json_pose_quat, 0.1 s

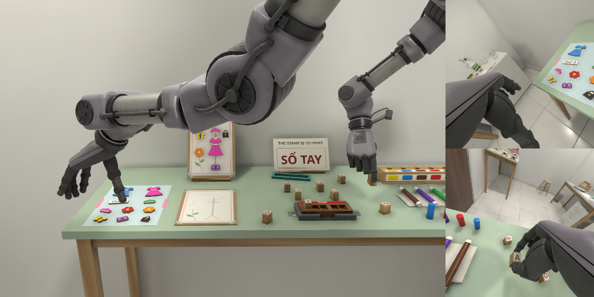R 61 -489 82, -20 -12 -97, -3 99 -12, 6, tips 14 31 124, 22 60 125, 5 44 64, -12 41 57, -27 39 52. L 623 -4 150, 0 0 -100, -100 0 0, 96, tips 15 12 123, 26 -105 124, 5 -106 125, -16 -106 122, -40 -102 103. Base. Camera 96 571 477, 36 -89 -30, -93 -37 -2
{"right": {"position": [0.061, -0.489, 0.082], "rotation": [0.102, 0.009, -0.993, 0.061], "gripper": 0.006, "thumb": [0.014, 0.031, 0.124], "index": [0.022, 0.060, 0.125], "middle": [0.005, 0.044, 0.064], "ring": [-0.012, 0.041, 0.057], "little": [-0.027, 0.039, 0.052]}, "left": {"position": [0.623, -0.004, 0.150], "rotation": [0.000, 0.707, -0.707, 0.000], "gripper": 0.096, "thumb": [0.015, 0.012, 0.123], "index": [0.026, -0.105, 0.124], "middle": [0.005, -0.106, 0.125], "ring": [-0.016, -0.106, 0.122], "little": [-0.040, -0.102, 0.103]}, "base": [0.000, 0.000, 0.000]}

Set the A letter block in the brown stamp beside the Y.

{"right": {"position": [0.074, -0.475, 0.084], "rotation": [0.111, -0.122, -0.984, 0.069], "gripper": 0.000, "thumb": [0.017, 0.050, 0.117], "index": [0.021, 0.042, 0.118], "middle": [0.005, 0.044, 0.063], "ring": [-0.012, 0.042, 0.056]}, "left": {"position": [0.623, -0.003, 0.150]}}
